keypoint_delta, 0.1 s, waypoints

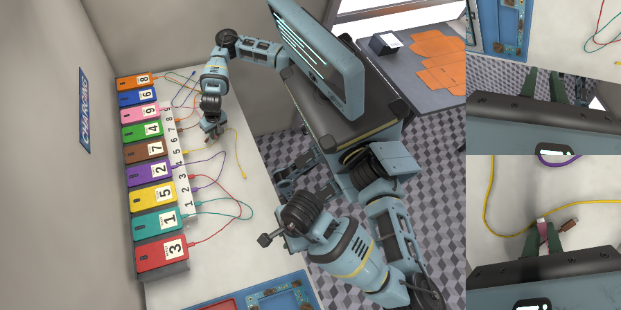R -82 995 723, 0 100 -1, -81 -1 -59, 15. L 144 765 202, -1 100 -2, -27 2 96, 23. Base. Camera 1857, 0 85 53, 100 0 0

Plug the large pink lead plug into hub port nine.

R499479500488500491512500508 L500500500499501499499501499 B500500500
